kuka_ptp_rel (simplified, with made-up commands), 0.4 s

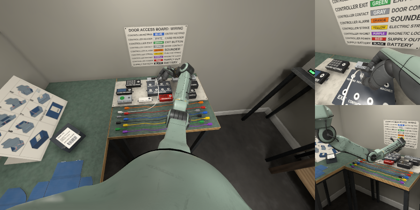R joints 1 47 57 44 -78 -5, 802 177 937, -23 60 -77, 95 33 -3, 13, tips 19 34 149, 20 78 150, 8 52 81, -13 51 73. Torso joints 596. Base. Head 14 53. Camera 102 18 1568, 58 14 -80, 23 -97 0

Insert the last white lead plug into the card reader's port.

PTP_REL {A1 -1.33, A2 -4.66, A3 16.58, A4 -2.53, A5 -7.10, A6 9.56}
GRIP(11.5)
SET_thumb({thumb_x 0.6, thumb_y 2.0, thumb_z 0.2})
SET_index({index_x 0.2, index_y -1.1, index_z 0.1})
SET_middle({middle_x 0.1, middle_y -0.3, middle_z 1.5})
SET_ring({ring_x 0.1, ring_y -2.5, ring_z 6.0})
